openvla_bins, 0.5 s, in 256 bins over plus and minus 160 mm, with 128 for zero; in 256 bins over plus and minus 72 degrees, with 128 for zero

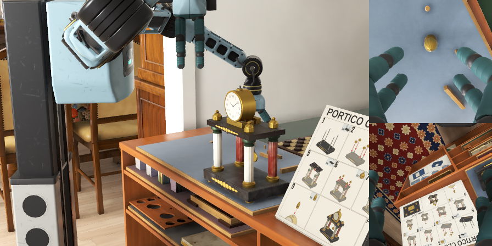R 12 -133 1238, 2 97 25, 1 -25 97, 112, tips 19 -66 131, 19 66 131, -19 66 131, -19 -66 131. L 222 34 2016, 3 97 25, 99 1 -14, 58, tips 19 37 131, 19 -37 131, -19 -37 131, -19 37 131. Base. Camera 603, -2 -97 -25

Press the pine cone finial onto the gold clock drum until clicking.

128 128 128 128 128 128 255 128 128 128 128 128 128 128 128 128 128 128 128 129 147 132 128 128 128 77 128 119 128 128 138 128 128 138 128 128 117 128 128 128 128
